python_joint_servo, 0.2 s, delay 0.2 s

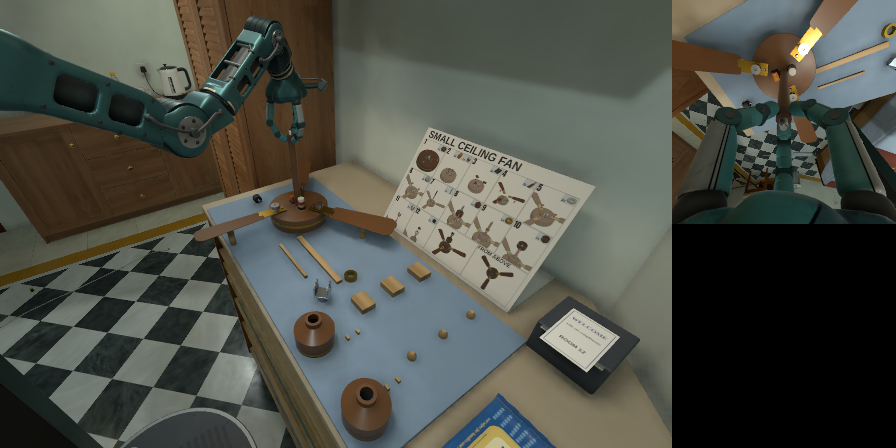R joints -23 48 76 10 -85 167, 610 243 273, 0 0 -100, -78 -63 0, 15, tips 0 -16 152, 13 8 152, -14 8 152. Torso joints 804. Base. Camera 277 -506 566, 43 69 -58, 84 -54 -2
arm.servo_j([-0.396, 0.842, 1.321, 0.182, -1.487, 2.908])
arm.gripper.move(0.015)
arm.move_thumb(0.000, -0.016, 0.152)
arm.move_index(0.013, 0.008, 0.152)
arm.move_middle(-0.014, 0.008, 0.152)
torso.move(0.804)
base.move(0.000, 0.000, 0.000)

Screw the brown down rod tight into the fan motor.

arm.servo_j([-0.337, 0.908, 1.178, 0.514, -1.591, 2.412])
arm.gripper.move(0.021)
arm.move_thumb(0.000, -0.020, 0.151)
arm.move_index(0.015, 0.009, 0.151)
arm.move_middle(-0.017, 0.009, 0.151)
